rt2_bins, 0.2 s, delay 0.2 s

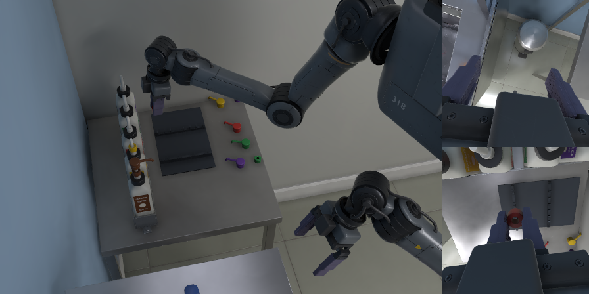R 360 -655 1020, 13 -5 -99, -32 -95 1, 21. L 350 -3 1125, 47 -15 -87, -30 -96 0, 94. Base. Camera 864 371 2243, -36 -51 -78, -81 58 0

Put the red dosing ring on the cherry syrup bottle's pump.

0 151 125 134 129 128 129 255 128 128 128 128 128 128 0 128 128 128
